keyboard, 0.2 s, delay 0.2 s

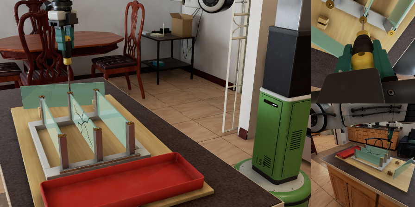R -313 242 1223, 1 100 0, -48 1 -88, 31. Base. Camera 551, 0 35 94, 100 -1 0

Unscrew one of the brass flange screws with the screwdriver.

> e24 x9
